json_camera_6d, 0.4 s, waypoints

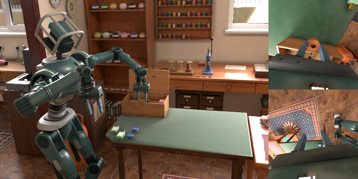R -191 108 1492, 22 93 30, -94 12 33, 49. L 54 75 2119, 5 94 35, -96 -6 28, 41. Base. Camera 1740, -5 -94 -35
{"right": {"position": [-0.191, 0.108, 1.492], "rotation": [-0.267, 0.355, -0.896, -0.938, 0.118, 0.326], "gripper": 0.049}, "left": {"position": [0.054, 0.075, 2.119], "rotation": [-0.277, 0.345, -0.897, -0.960, -0.055, 0.275], "gripper": 0.041}, "base": [0.000, 0.000, 0.000]}

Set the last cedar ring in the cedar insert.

{"right": {"position": [-0.190, 0.108, 1.492], "rotation": [-0.267, 0.354, -0.896, -0.938, 0.118, 0.326], "gripper": 0.049}, "left": {"position": [0.066, 0.058, 2.192], "rotation": [-0.276, 0.348, -0.896, -0.960, -0.056, 0.274], "gripper": 0.038}, "base": [0.000, 0.000, 0.000]}
